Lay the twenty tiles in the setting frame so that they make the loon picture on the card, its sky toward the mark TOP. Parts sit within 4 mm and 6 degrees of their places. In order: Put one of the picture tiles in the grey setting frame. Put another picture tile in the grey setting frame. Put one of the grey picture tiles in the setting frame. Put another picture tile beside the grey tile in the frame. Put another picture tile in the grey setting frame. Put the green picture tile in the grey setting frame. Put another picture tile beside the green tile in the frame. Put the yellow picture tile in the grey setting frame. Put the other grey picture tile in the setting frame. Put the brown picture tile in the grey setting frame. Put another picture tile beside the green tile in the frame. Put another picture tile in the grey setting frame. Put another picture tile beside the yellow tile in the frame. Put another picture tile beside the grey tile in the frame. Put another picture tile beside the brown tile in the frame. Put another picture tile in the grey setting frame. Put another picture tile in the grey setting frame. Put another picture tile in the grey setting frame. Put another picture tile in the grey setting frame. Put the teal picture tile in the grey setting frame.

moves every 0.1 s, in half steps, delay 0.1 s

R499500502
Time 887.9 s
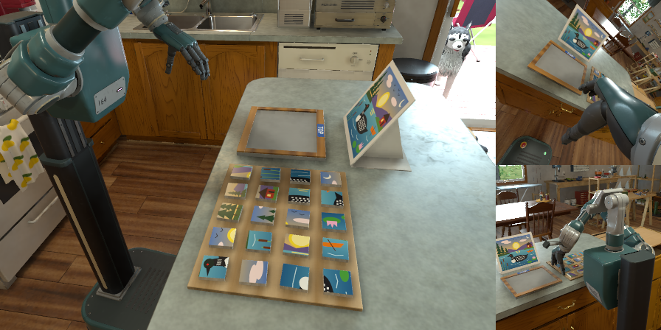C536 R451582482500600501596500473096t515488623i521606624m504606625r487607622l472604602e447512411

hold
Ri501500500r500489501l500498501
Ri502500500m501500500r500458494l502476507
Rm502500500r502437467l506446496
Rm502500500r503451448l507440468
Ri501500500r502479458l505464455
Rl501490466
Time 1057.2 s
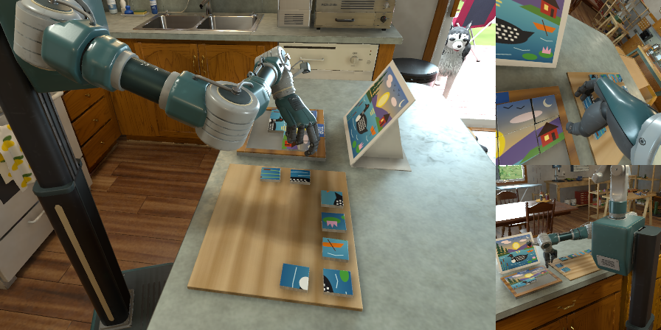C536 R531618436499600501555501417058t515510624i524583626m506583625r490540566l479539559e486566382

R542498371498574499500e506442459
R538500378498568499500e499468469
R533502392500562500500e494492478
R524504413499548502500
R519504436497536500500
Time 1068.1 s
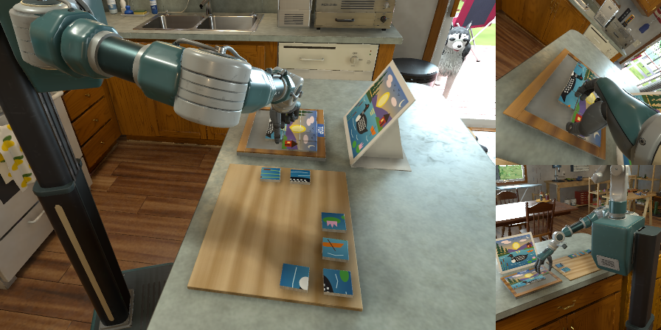C536 R518617456501600508515492598058t515510625i524583626m507583625r490540566l478539560e482543358

R528498372489502501500
R528498372492502501500
R527500370e452502445
R529498368e452502451
R527498370e455502457
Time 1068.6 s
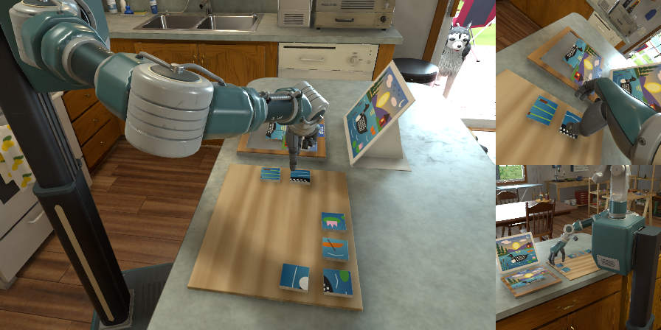C536 R525617422500600500517500599058t515510625i524583626m507583625r490540566l478539560e470543342

R527498370e464500468
R527500370500502500500e470498474
R530500369
R529500371
R524502380
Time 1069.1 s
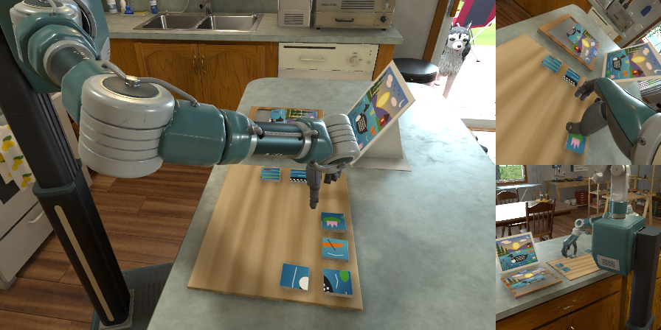C536 R532618391500600501518499598058t515510625i524583626m507583625r490540566l478539560e461543333

R522504393497502500500
R517504415
R513504437
R506504462500500500500
R503504480
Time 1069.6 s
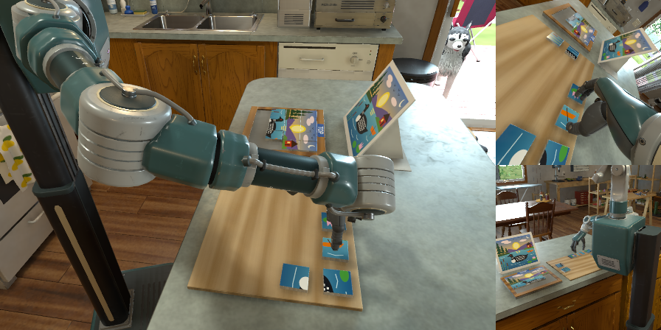C536 R539619362500600500519500598058t515510625i524583626m507583625r490540566l478539560e460545333

R499502492
hold
R497498500
hold
hold
hold
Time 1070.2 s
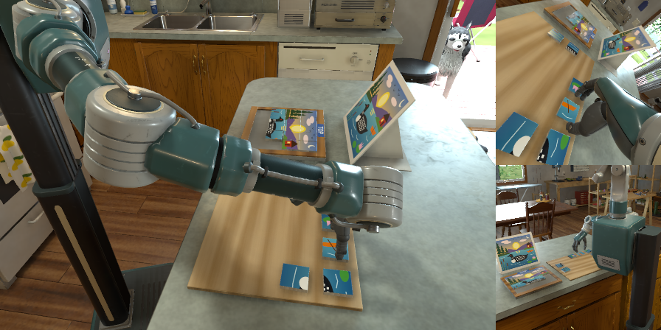C536 R540620359500600500519500598058t515510625i524583626m507583625r490540566l478539560e461546334

hold
R495510504e508500506
R494524505
R496530505
R496528502
R498518503
